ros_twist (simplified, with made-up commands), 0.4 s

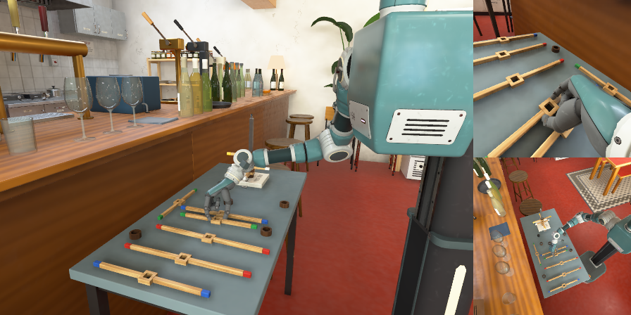R 444 -282 746, -10 41 -91, 95 30 3, 21, tips 15 22 124, 15 72 125, 7 44 69, -10 40 61, -21 40 55. Base. Camera 264 592 1215, 13 -95 -28, -99 -13 1

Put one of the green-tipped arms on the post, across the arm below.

twist: {linear: {x: -0.006, y: -0.037, z: 0.150}, angular: {x: 0.00, y: 0.01, z: -0.17}}
gripper: {position: 0.006}
thumb: {thumb_x: 0.000, thumb_y: -0.017, thumb_z: 0.005}
index: {index_x: -0.001, index_y: 0.017, index_z: 0.004}
middle: {middle_x: 0.000, middle_y: 0.000, middle_z: -0.009}
ring: {ring_x: 0.000, ring_y: 0.001, ring_z: -0.005}
little: {little_x: -0.002, little_y: 0.001, little_z: -0.006}
cmd_vel: {linear: {x: 0.000, y: 0.000}, angular: {z: 0.000}}
